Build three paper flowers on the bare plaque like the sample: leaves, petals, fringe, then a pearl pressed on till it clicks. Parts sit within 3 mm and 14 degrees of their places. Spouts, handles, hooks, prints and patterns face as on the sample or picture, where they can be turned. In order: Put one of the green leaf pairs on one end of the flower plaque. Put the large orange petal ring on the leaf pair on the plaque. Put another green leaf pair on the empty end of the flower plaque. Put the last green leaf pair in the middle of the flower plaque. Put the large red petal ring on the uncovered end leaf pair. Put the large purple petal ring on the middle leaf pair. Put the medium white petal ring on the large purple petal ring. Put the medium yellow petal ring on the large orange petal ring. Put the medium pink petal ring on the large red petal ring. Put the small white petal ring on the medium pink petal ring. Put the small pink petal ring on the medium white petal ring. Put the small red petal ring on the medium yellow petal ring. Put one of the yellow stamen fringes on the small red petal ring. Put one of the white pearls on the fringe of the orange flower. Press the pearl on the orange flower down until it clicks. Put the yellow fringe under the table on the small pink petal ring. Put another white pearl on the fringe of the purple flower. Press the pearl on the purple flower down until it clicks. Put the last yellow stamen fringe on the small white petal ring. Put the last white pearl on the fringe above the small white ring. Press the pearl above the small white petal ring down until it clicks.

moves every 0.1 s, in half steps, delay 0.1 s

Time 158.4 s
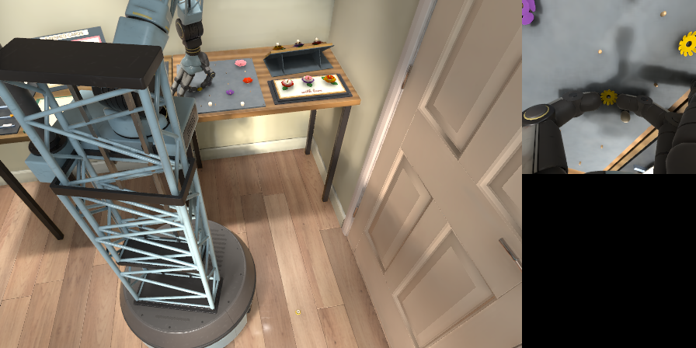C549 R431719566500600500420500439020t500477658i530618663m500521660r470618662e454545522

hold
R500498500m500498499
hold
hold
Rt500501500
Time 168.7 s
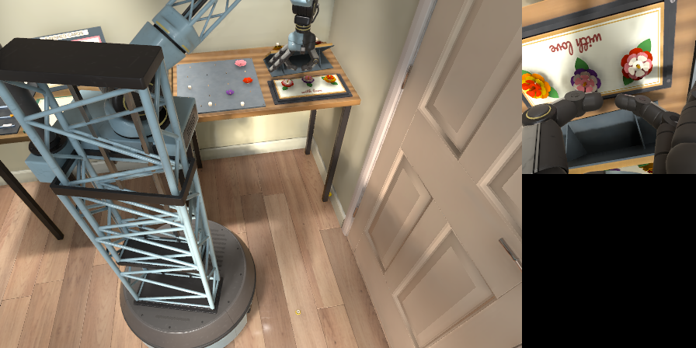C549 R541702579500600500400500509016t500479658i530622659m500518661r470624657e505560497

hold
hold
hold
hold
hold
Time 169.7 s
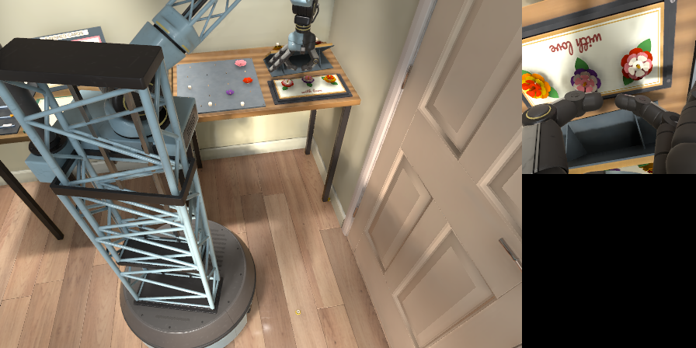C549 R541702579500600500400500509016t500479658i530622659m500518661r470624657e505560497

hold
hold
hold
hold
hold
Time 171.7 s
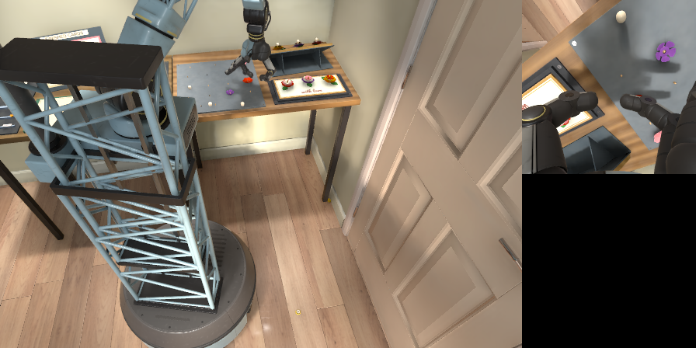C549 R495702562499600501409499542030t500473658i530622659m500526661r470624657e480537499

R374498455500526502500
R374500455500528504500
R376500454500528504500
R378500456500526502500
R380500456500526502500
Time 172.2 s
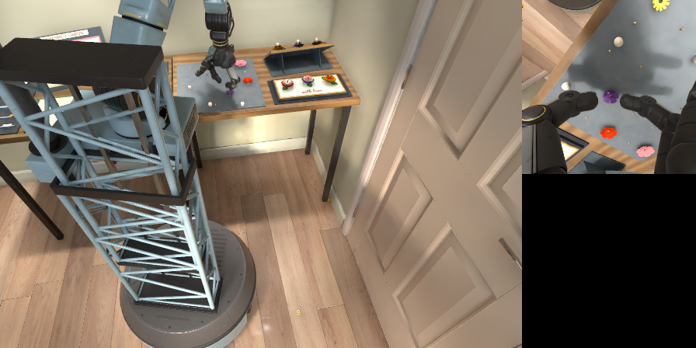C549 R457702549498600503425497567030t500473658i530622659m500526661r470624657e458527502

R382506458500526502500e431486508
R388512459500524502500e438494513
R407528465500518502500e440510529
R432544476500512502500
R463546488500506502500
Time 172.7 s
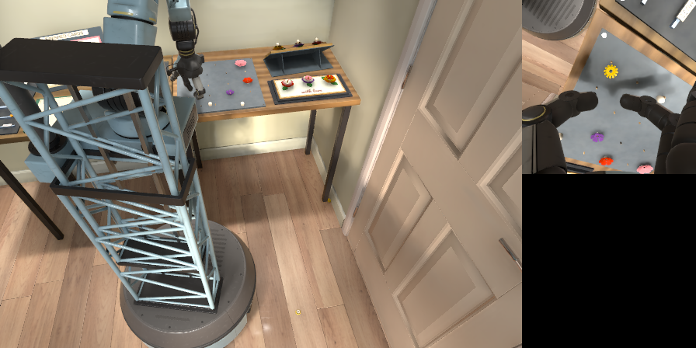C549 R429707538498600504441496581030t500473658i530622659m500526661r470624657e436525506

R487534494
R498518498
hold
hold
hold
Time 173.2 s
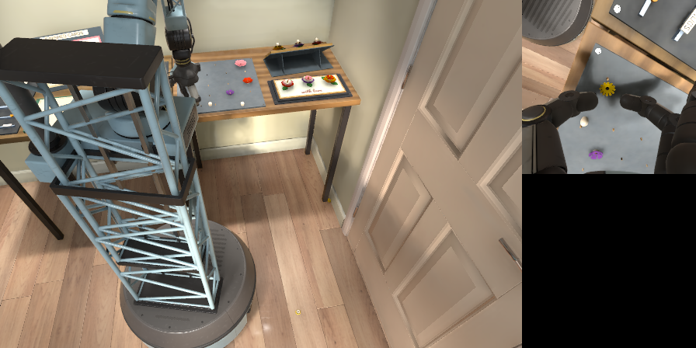C549 R426713537498600503442496582030t500473658i530622659m500526661r470624657e431530514

R498510500500498500500
R498520498500496500500
R498524498
R500522498
R500516500
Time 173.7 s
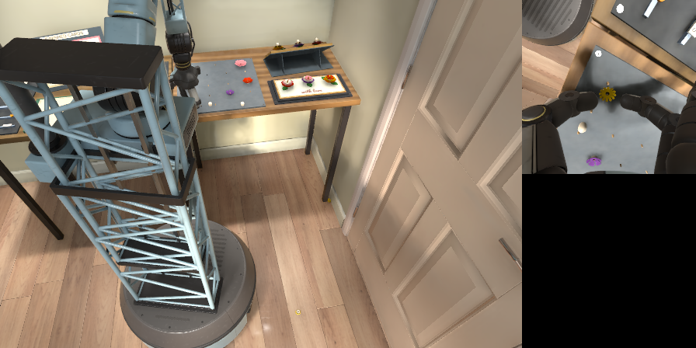C549 R425717537497600503441496581030t500473658i530622659m500526661r470624657e430533517

R500510500
hold
R500500500
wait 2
R500500500
R500502500
R500506500
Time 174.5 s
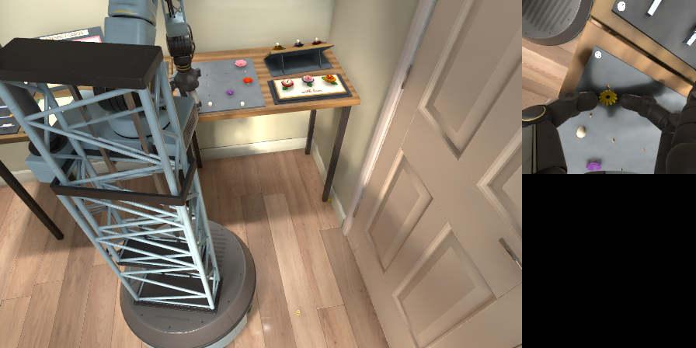C549 R425719537497600503441496581030t500473658i530622659m500526661r470624657e430535519

R500506500
R500506500
R500500500
hold
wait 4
R500498502496504498500t500503500i500502498m500497499
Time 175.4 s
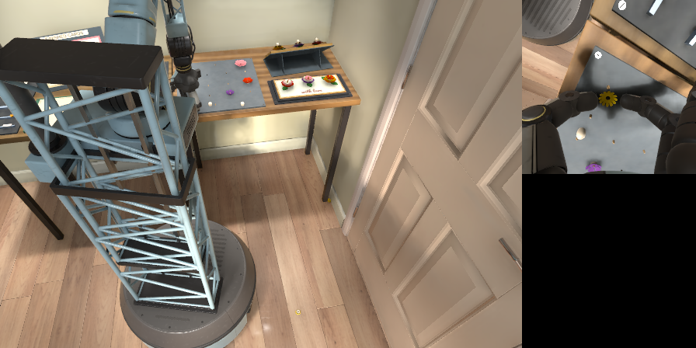C549 R425720537497600503441496581029t500473658i530622659m500526661r470624657e429536520

R500496502493508495500t500506500m500494499
R500496502
Rm500495500
Rt500498500m500500501
Ri500502498m500499500r500498502
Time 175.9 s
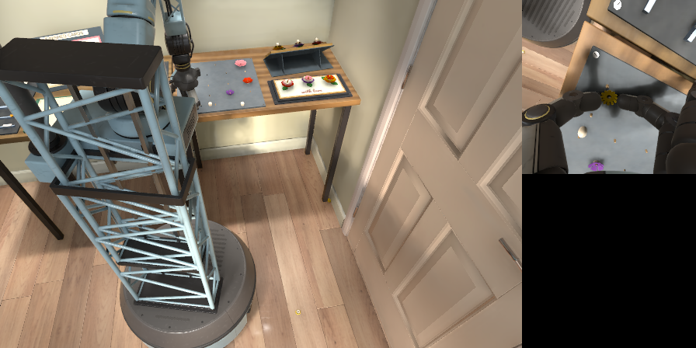C549 R425719537500600500444500583020t500478658i530621660m500521660r470624657e427535520

Rt500498500i500501499r500496503
R500500500t500501500i500500499m500498499r500496504
Ri500501499
R500498500r500497502
Rr500499501
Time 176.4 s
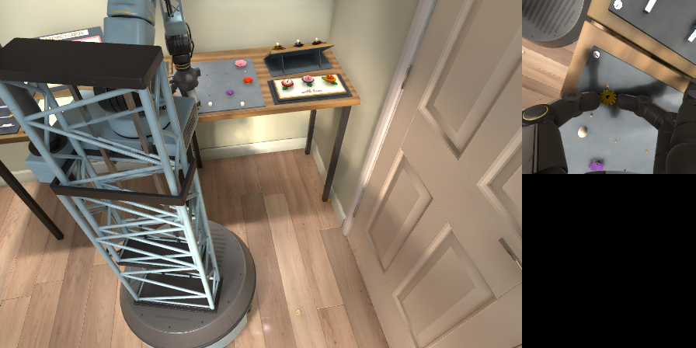C549 R425719537500600500444500583020t500476658i530618663m500520660r470621660e427535520

R500498500i500503497r500499501
R500498500m500499500r500499501
R500496500r500501499
R500496498m500499500
Rt500502500i500509492r500506494
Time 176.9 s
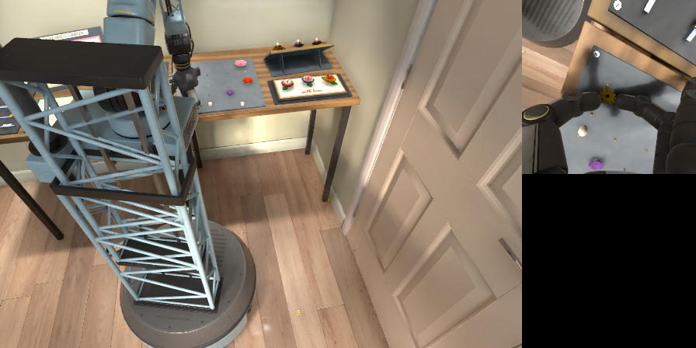C549 R425718537500600500444500583019t500477658i530616664m500519660r470619662e427535519

Rt500501500i500509493r500504496
Ri500507494m500499500r500501499
Ri500503498r500497502
Rt500501499i500498501r500496504
R500498500t500502499i500497503m500498499r500495504
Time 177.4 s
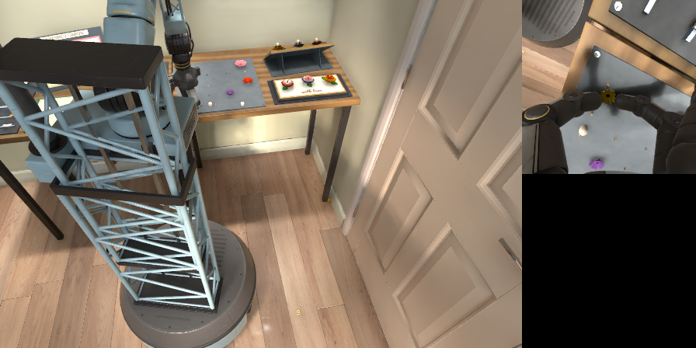C549 R425718537500600500444500583017t500478658i530623659m500518660r470622659e427535519

Rr500495504
R500498500i500500499r500495504
R500498500i500501499r500496503
hold
Ri500502498
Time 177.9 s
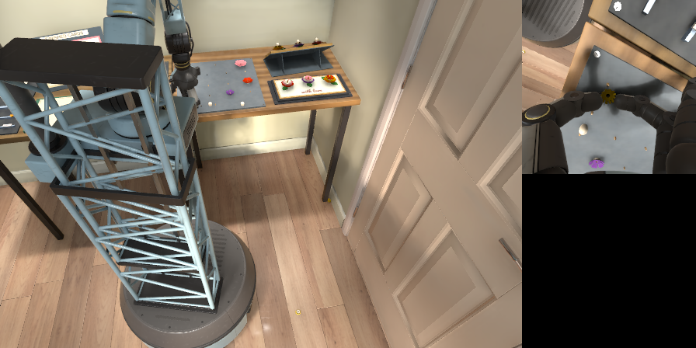C549 R425718537500600500444500583015t500479657i530617664m500517659r470616664e428534518

Rr500499501
hold
hold
Rm500498500
hold
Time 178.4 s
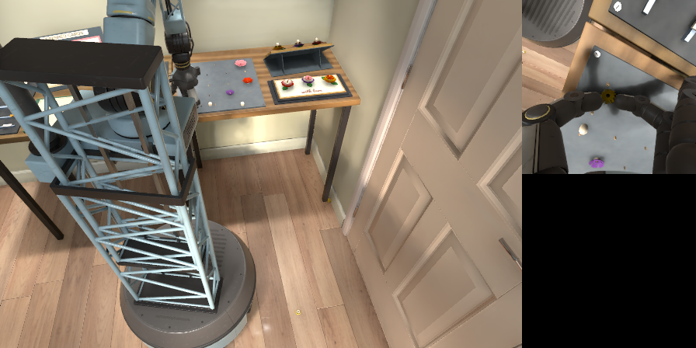C549 R425718537500600500444500583015t500479657i530613667m500517659r470614666e428534518

hold
Rt500502500
Ri500506495r500500499
Rt500501500i500507495r500502498
Ri500508494r500503497
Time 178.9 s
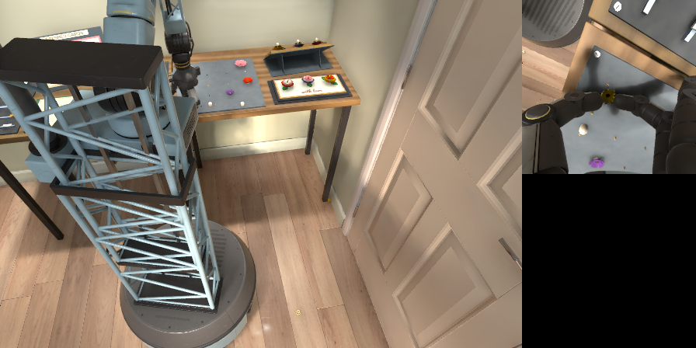C549 R425718537500600500444500583014t500479658i530613667m500516660r470613666e428534518

Rr500505497
Ri500505495m500499500r500504497
Ri500503497m500500501r500503498
Ri500502498r500502498
Ri500501499
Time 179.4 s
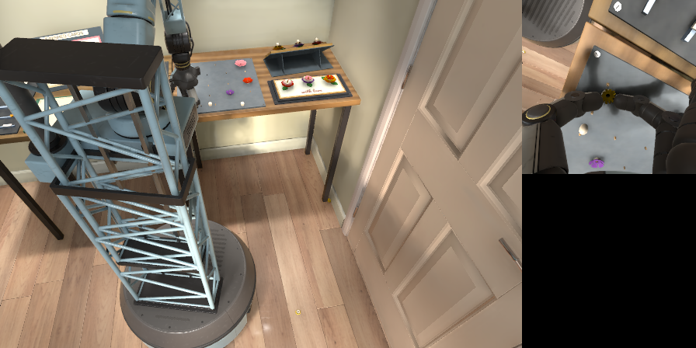C549 R425718537500600500444500583014t500479658i530620661m500517660r470618662e428534518

Rm500499499r500502498
hold
Ri500501500
Rr500501499
hold
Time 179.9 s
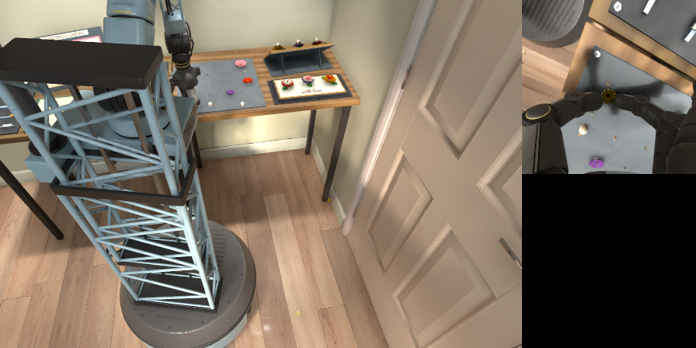C549 R425718537500600500444500583014t500479658i530621660m500517660r470620660e428534518

hold
Rr500501500
Ri500501499
Ri500500499r500499500
R500502500i500501500m500501500r500498501
R500504500t500499500
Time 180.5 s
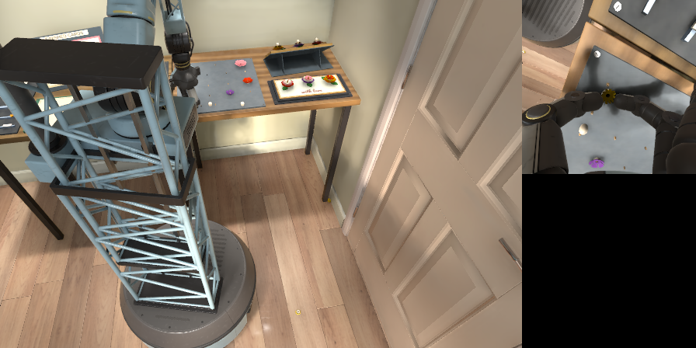C549 R425718537500600500444500583014t500479658i530622660m500517660r470622660e428534518

R500504500t500498500i500500501m500501500
Rm500501500
Rt500498500i500500501m500501500
Rt500499500m500501500
Ri500501499m500501500r500502498
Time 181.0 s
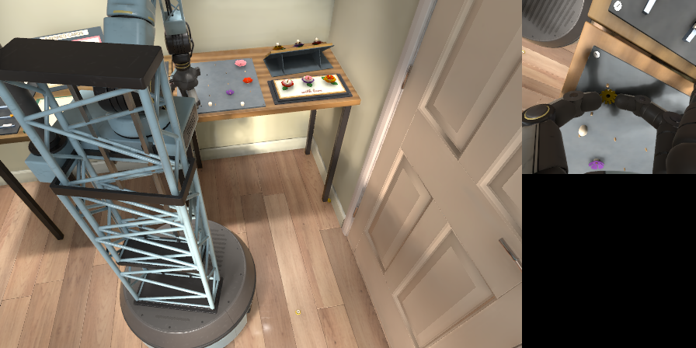C549 R425718537500600500444500583017t500478658i530622659m500518660r470621660e427535519

Ri500502498m500502500r500503498
R500502500t500496500m500505500r500503498
R500504500t500495500i500504496m500506500
Rr500501499
R500502500i500505496
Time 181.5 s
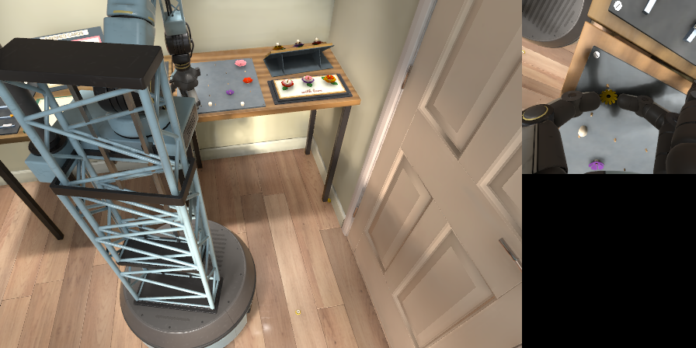C549 R425719537500600500444500583024t500475658i530621660m500523660r470624657e427535519

Ri500503497
Ri500504496
Ri500501499
Ri500501499
Rt500502500m500498499
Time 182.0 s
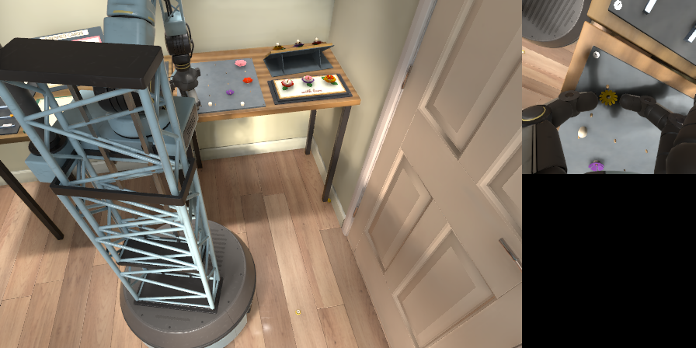C549 R425719537500600500444500583029t500472658i530625657m500525660r470625657e427536520

R500502500502496500500t500501500m500499499
R500504500504494502500t500501500i500497503m500498499r500497503
R500502500504496502500t500501500i500501500m500499500r500500501
R500500500t500504500m500496500
Rt500501500i500499500m500499500r500499501
Ri500500499r500500499
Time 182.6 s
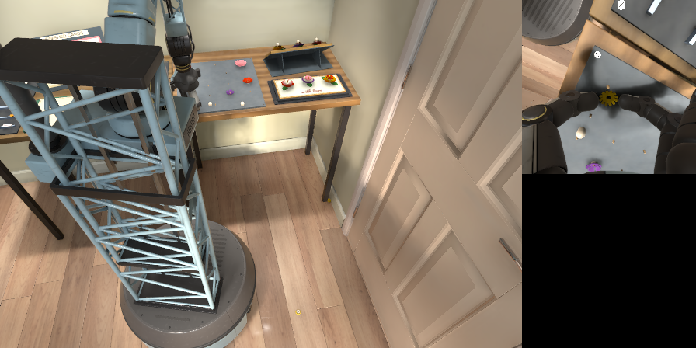C549 R425719537498600502441497581025t500474658i530624657m500523660r470624657e428536520

Rr500501499
Rt500501500i500502498m500498500r500500499
Ri500505496m500499500r500503497
Rt500501500r500503497
Rt500501500i500503497m500499500r500502498
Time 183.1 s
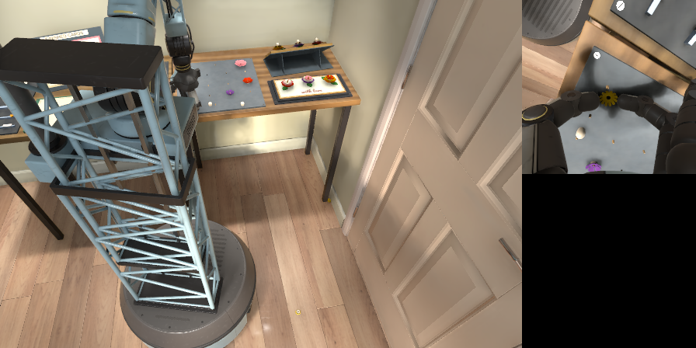C549 R425720537499600502441497581023t500475658i530619662m500521660r470620661e428536520

R500498500i500500499r500501499
Ri500499501
R500498500t500501500m500499500r500501499
R500498500i500502498
R500496500i500506495r500507494
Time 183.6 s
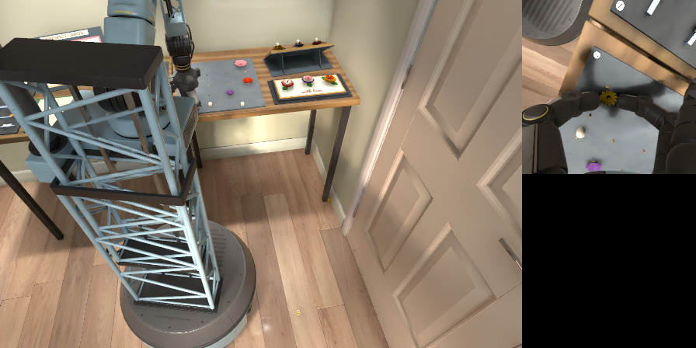C549 R425719537498600502441497581021t500476658i530619662m500521660r470618663e428536520

R500496498i500504496m500499500r500507494
R500496498i500499500r500504496
R500496500t500501500i500496503m500499500r500499500
Ri500495504m500499500r500497502
Ri500496503r500495504
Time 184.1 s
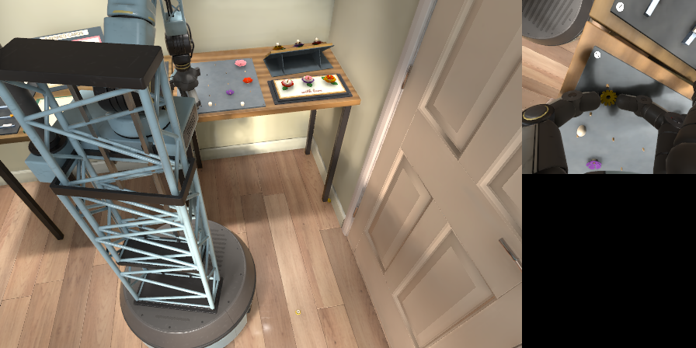C549 R425718537499600502441497581020t500476658i530620660m500520660r470621660e428535519

Ri500506495m500501501r500505496
hold
hold
Ri500502498m500501500r500502498
hold
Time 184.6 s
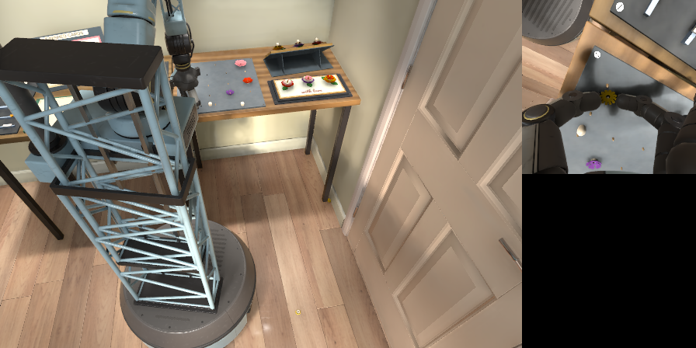C549 R425718537499600502441497581020t500477658i530624657m500520660r470624657e428535519

hold
hold
R500502500t500498500m500502500
R500504500t500497500m500504500
R502506500
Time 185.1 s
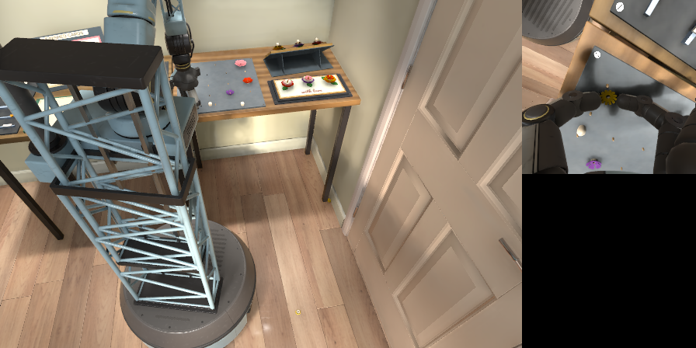C549 R425718537499600502441497581020t500477658i530624657m500521660r470625657e428535519

R502506500m500502500
hold
R500502500
hold
hold
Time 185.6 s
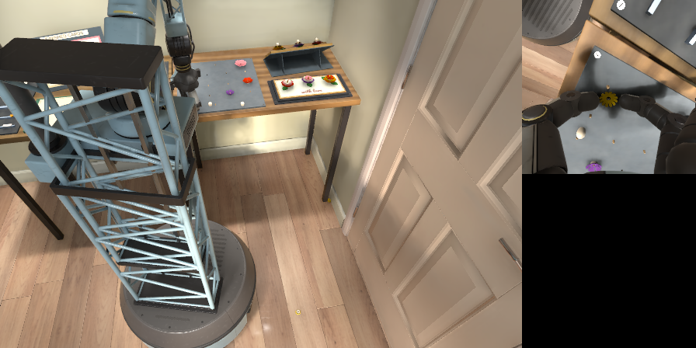C549 R425720537498600502441497581027t500474658i530624657m500524660r470625657e428536520

hold
Rt500504500m500496500
Rt500502499i500499501m500498499r500499501
R502500502i500497503m500498499r500496504
Rt500502500i500501500m500498500r500501500
R500500500t500501500i500499501m500498500r500499501
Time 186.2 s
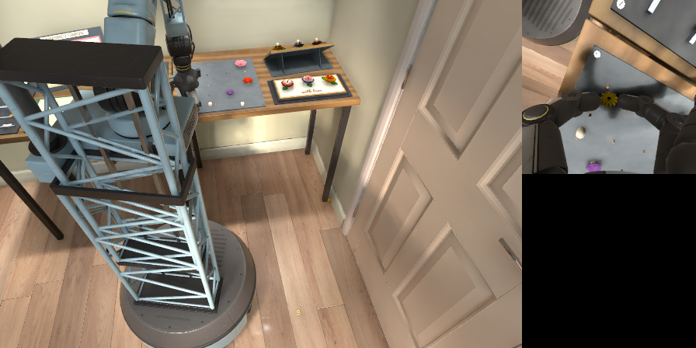C549 R425720537499600502441497581022t500476657i530623658m500522660r470623658e428536520

Rt500499500i500497503r500498501
Rt500500499i500495505m500498499r500497502
Rt500501500i500495504r500499501
Rt500501500i500498501
Ri500499501
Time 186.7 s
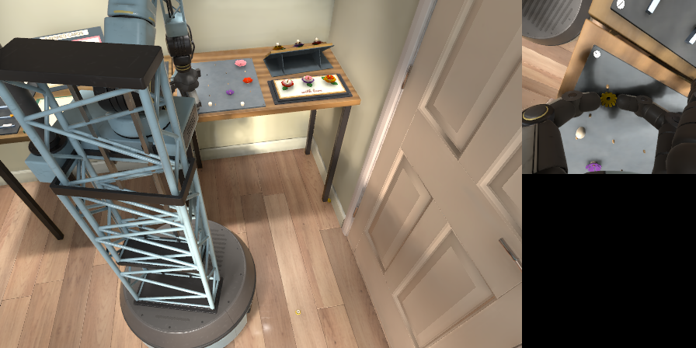C549 R425720537498600502441497581020t500477657i530619662m500520659r470617664e428536520

Ri500498502
hold
R500498500i500500499
Ri500502498
R500498500i500502498m500499500r500499500
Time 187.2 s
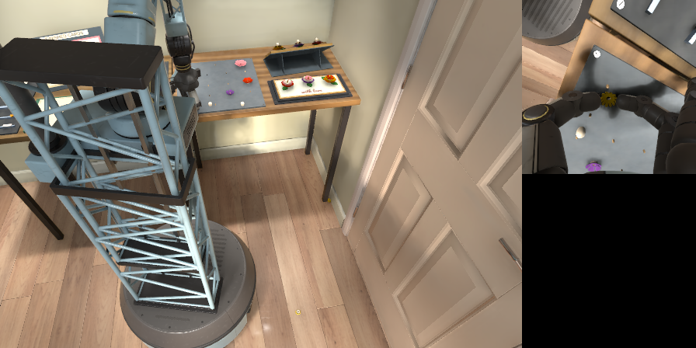C549 R425719537499600502441497581020t500477657i530617664m500520659r470620661e428536520

R500498500t500501500i500498502
R500496500m500499500
R500496500i500497502r500497502
R500496500i500501499m500499500
R500496500i500501499
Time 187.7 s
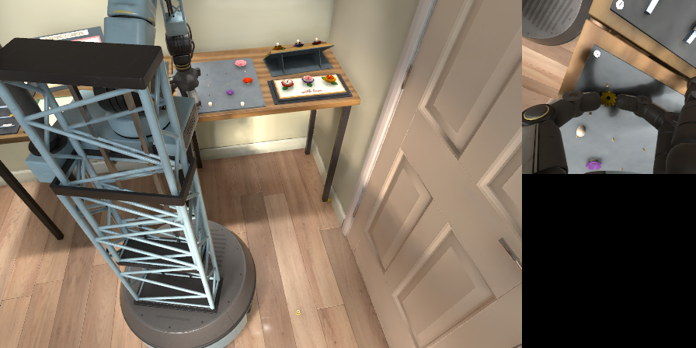C549 R425719537499600502441497581019t500477657i530615665m500519659r470617663e428535519

Rt500501500i500499500m500499500
Ri500499501
Rm500499500
hold
hold
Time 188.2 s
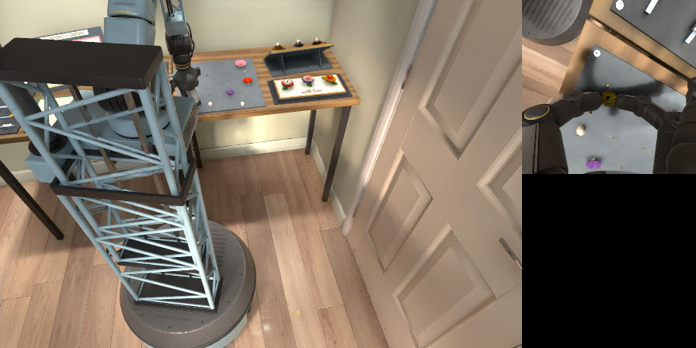C549 R425718537499600502441497581017t500478658i530616664m500519659r470616664e429535519

Ri500501499r500501499
Ri500502498r500502499
Ri500503498r500503498
Ri500503498m500501500r500503498
Ri500502498r500502498
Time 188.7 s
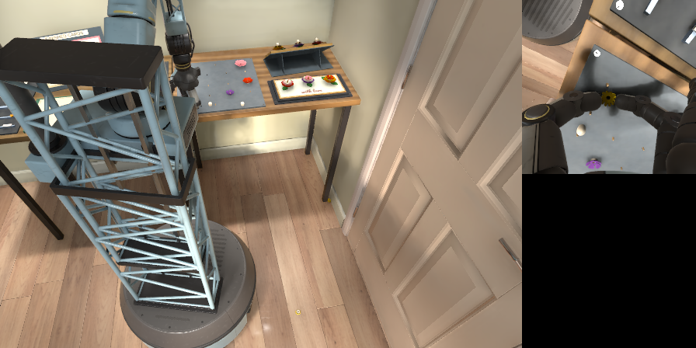C549 R425718537499600502441497581017t500478658i530619662m500518659r470618662e429535519

Ri500502498r500502498
Ri500503497r500502498
hold
Ri500505496m500499500r500501500
Rt500501500r500499501
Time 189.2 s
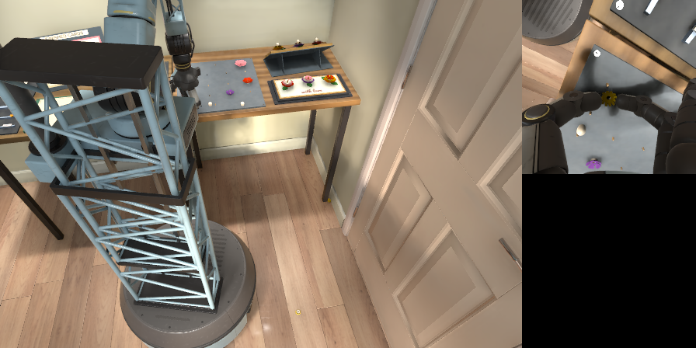C549 R425718537499600502441497581018t500478658i530618663m500519660r470621660e429535519

Ri500503497r500498502
Ri500501499
Rr500499501
Ri500498501
Ri500499501r500500499
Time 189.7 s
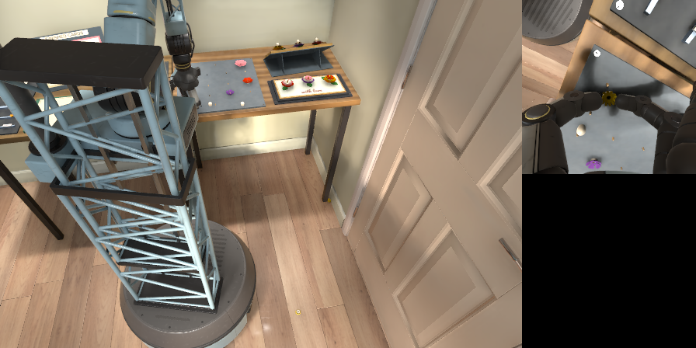C549 R425718537499600502441497581017t500478658i530621660m500519660r470619662e429535519

R500498500r500501499
Ri500501499
R500498498r500502498
R500498498i500501499
R500498500r500501499
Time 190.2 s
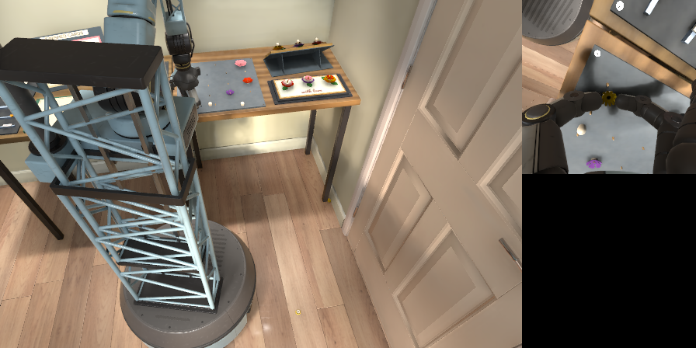C549 R425718537499600502441497581017t500478658i530620661m500519660r470620661e429534518

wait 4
Rr500501500
hold
hold
hold
Ri500501499r500500499
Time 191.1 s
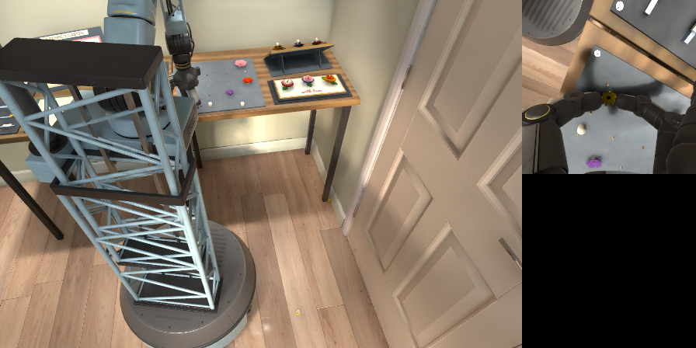C549 R425718537499600502441497581017t500478658i530621660m500519660r470622659e429534518

Rr500501499
Rr500500499
hold
Rr500499501
hold
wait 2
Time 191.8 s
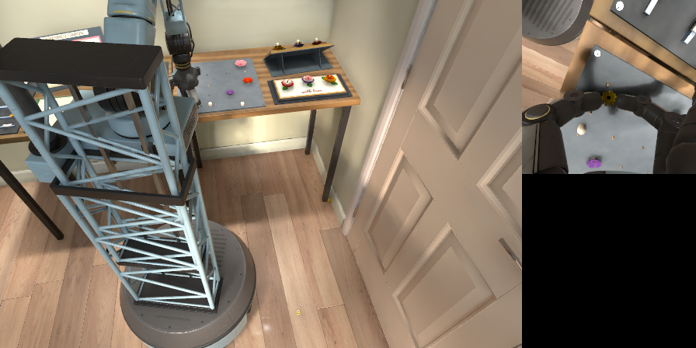C549 R425718537499600502441497581017t500478658i530622659m500519660r470622659e429534518

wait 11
R500494500
R500486500
R500478500
R502470500
R512458501
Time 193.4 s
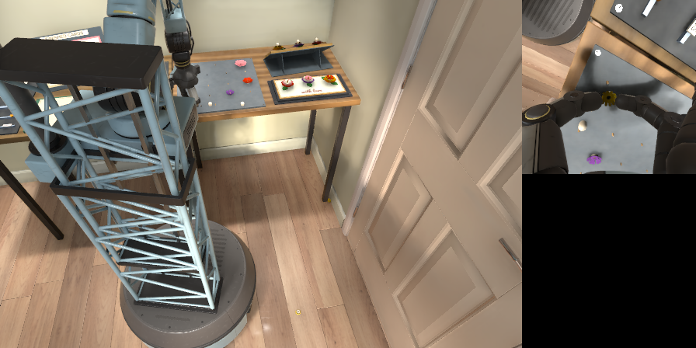C549 R425716537499600502441497581017t500478658i530622659m500519660r470622659e429532516

R524450505
R541454511
R558464517500498500500
R570478522
R574488523500496500500
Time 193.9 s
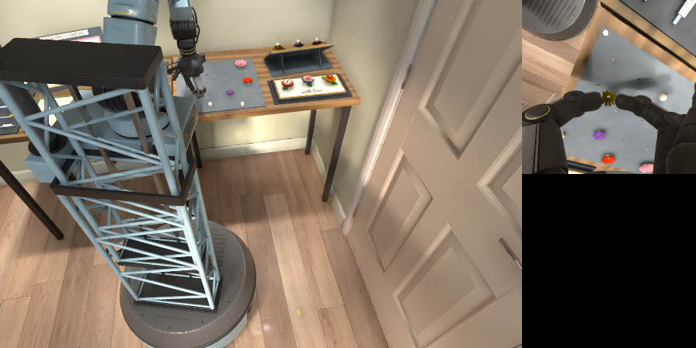C549 R434704539499600503441497581017t500478658i530622659m500519660r470622659e439524505

R574496521
R576500523500498500500
R576502523500498500500
R576500521500496500500
R574500521
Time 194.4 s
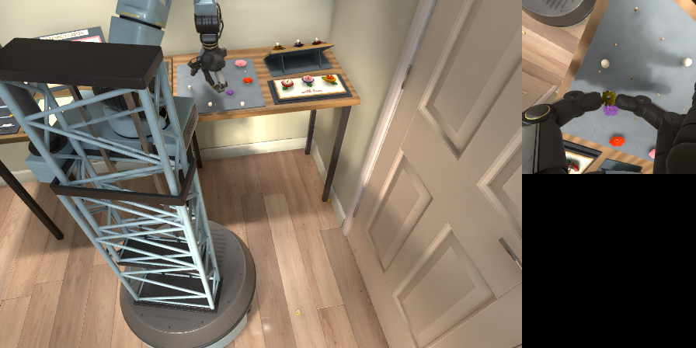C549 R454702546498600502439497579017t500478658i530622659m500519660r470622659e456526501

R574500521500498500500
R576500523500498500500
R576500523500496498500
R576500521
R574500523500498500500
